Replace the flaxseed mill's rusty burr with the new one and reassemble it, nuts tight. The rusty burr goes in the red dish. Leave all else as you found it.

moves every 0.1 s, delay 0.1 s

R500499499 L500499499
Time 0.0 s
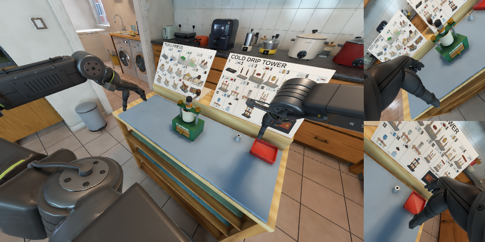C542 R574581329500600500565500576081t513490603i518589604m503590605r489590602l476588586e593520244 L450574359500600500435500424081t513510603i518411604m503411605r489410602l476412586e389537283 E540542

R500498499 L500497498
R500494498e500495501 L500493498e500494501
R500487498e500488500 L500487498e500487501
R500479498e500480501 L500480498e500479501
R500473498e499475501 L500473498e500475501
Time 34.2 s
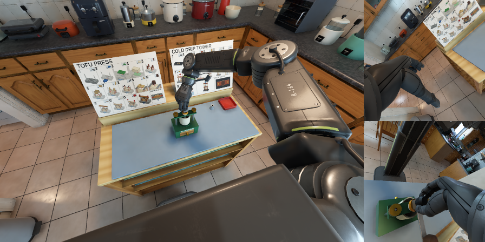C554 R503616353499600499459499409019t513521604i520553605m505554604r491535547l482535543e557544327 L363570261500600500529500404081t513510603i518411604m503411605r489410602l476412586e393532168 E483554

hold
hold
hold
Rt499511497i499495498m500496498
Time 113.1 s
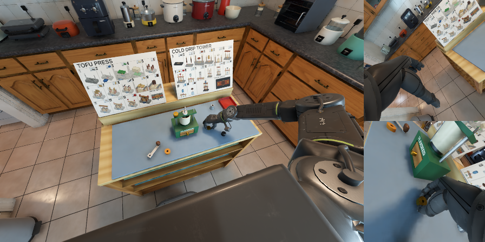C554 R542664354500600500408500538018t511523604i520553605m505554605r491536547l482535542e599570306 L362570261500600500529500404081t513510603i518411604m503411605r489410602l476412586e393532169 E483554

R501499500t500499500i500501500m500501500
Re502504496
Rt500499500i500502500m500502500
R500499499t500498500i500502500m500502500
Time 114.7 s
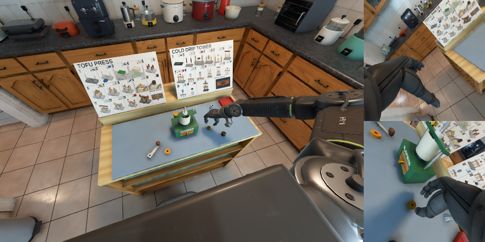C554 R542650354501600500417501555033t513517604i520563606m506562605r492534555l482532549e604563302 L362570261500600500529500404081t513510603i518411604m503411605r489410602l476412586e393532169 E483554

R499439499500546501500l500501501
R498432501502550500500
R495433502502552500500
R489439501501553500500
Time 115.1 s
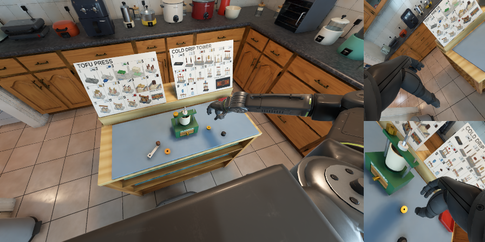C554 R541630353500600499455501589033t513517604i520563606m506562605r492534555l482533550e610558296 L362570261500600500529500404081t513510603i518411604m503411605r489410602l476412586e393532169 E483554

R483449500501550500500e478493528
R479463498500543500500e469490536
R476474497500536500500e462470541 Le500500500
R476480496499532499500e451445543
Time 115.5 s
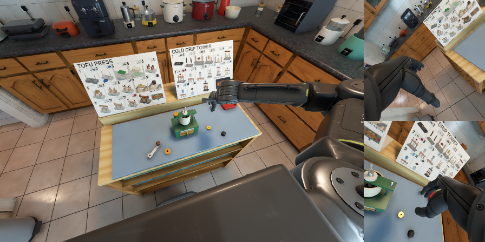C554 R536614354499600500508500600033t513517604i520563606m506562605r492534555l482533550e606556302 L362570261500600500529500404081t513510603i518411604m503411605r489410602l476412586e393532169 E483554

R469482496499535499500e426418546
R462483496499543498500e400409542
R452488497500550497500e378420533
R443493496500553497500e369443519
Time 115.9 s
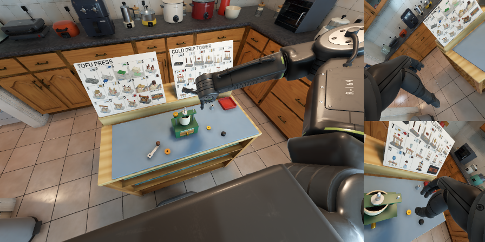C554 R524609352498600499548502588033t513517604i520563606m506562605r492534555l482533550e585535317 L362570261500600500529500404081t513510603i518411604m503411605r489410602l476412586e393532169 E483554

R435499495500553498500e370467506
R431502493500552499500e376486494
R437504493500545500500e394497486
R448503493500536500500e415504482
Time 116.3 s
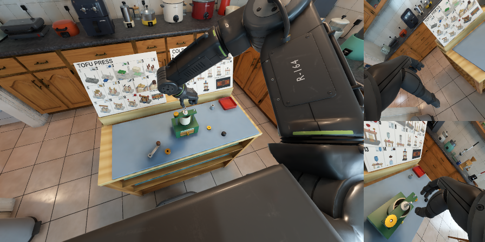C554 R504609351501600500590499544033t513517604i520563606m506562605r492534555l482533550e543519321 L363570261500600500529500404081t513510603i518411604m503411605r489410602l476412586e394532169 E483554

R466502495500523501500e446504485
R483500497
R495500499500504501500
hold
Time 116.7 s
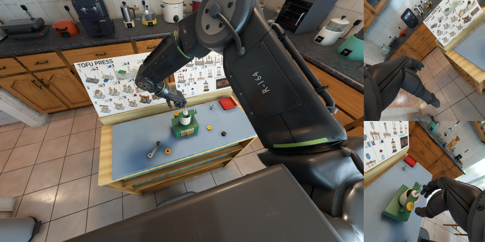C554 R492610350501600500598499519033t513517604i520563606m506562605r492534555l482533550e522520316 L363570261500600500529500404081t513510603i518411604m503411605r489410602l476412586e394532169 E483554

hold
hold
R501508499
R502518499e501516507
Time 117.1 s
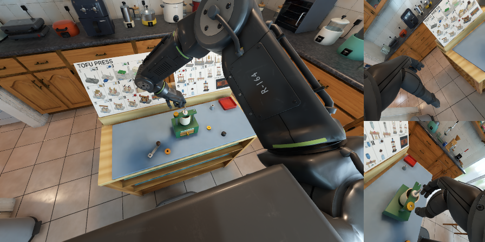C554 R492610350500600500598500518033t513517604i520563606m506562605r492534555l482533550e521521316 L363570261500600500529500404081t513510603i518411604m503411605r489410602l476412586e394532169 E483554

R502528499e501526511
R502533500e502531512
R502532500e500529510
R501527499
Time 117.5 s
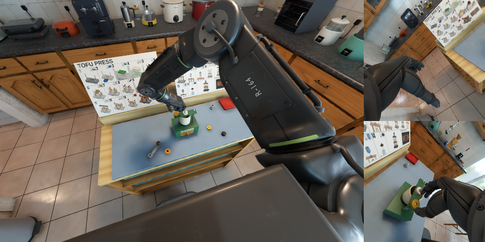C554 R492619350501600499598500518033t513517604i520563606m506562605r492534555l482533550e521527319 L363570261500600500529500404081t513510603i518411604m503411605r489410602l476412586e394532169 E483554

R501516499
hold
hold
hold
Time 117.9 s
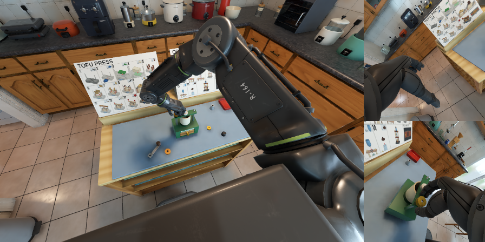C554 R492625350500600500598500519033t513517604i520563606m506562605r492534555l482533550e521533321 L363570261500600500529500404081t513510603i518411604m503411605r489410602l476412586e394532169 E483554

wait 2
Rt500503500i500496500m500497500
R501500499500499500500t500505500i500494500m500495500
Ri500494500
R501500499500498500500t500504500i500494500m500495500
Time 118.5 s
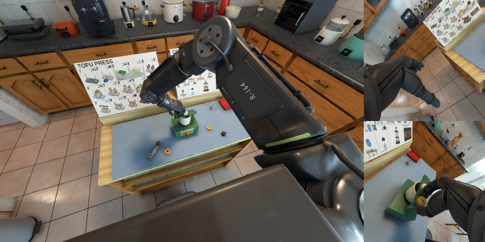C554 R492625350500600500598500519026t513520604i520558606m506559605r492534555l482533550e521533321 L363570261500600500529500404081t513510603i518411604m503411605r489410602l476412586e394532169 E483554

Rt500504500i500494500m500495500
R502499499500497500500t500504500i500494500m500495500
R502499499500493500500t499500500i499498500m500499500
R501499499500486500500t500509498i499495498m499496498r500500499l500500499
